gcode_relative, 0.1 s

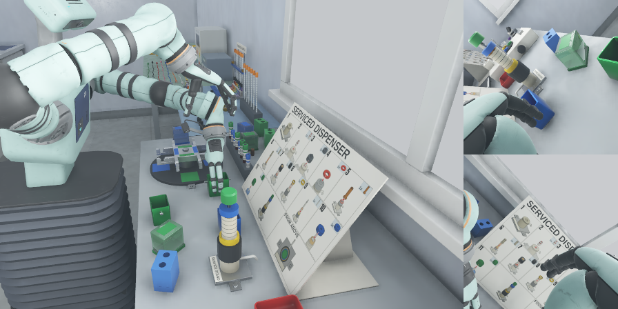R 464 -316 303, 0 0 -100, 100 -1 0, 81, tips 13 -10 103, 18 89 104, 3 90 105. L 478 -249 80, 0 0 -100, -1 100 0, 73, tips 13 3 105, 18 -82 105, 4 -82 105. Base. Camera 384 -1005 544, 17 88 -45, 98 -19 -1

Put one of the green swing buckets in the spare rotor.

T1 G91 G1 X1.8 Y-1.7 Z-9.2 A0.1 B0.0 C-4.8 S77.3
T2 G91 G1 X4.7 Y14.7 Z2.8 A0.1 B0.0 C0.5 S73.1
